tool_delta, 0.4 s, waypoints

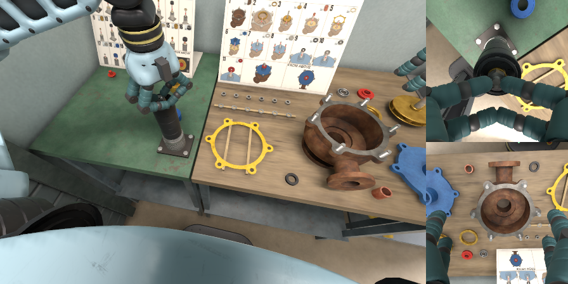R 365 168 210, 0 100 0, -98 0 21, 112, tips 19 -66 131, 19 66 131, -19 66 131, -19 -66 131. L -103 276 267, 0 100 0, 74 0 67, 7, tips 19 11 110, 19 -12 110, -19 -6 107, -19 6 107. Base. Camera 1288, 0 85 53, 100 0 0

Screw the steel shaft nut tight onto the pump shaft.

R501499500i500500500 L498500475500500501516t500507500i500493500m500489501r500511501 B500500500
